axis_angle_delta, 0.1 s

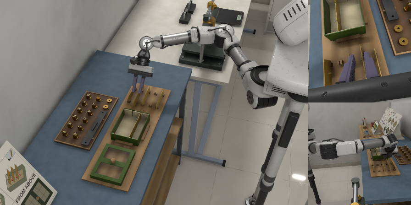R 796 39 85, -5 64 -77, 100 8 0, 20. Camera 212 1261 1314, 27 -67 -70, -93 -38 0

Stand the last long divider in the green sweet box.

position: 0.5 -1.4 -1.4
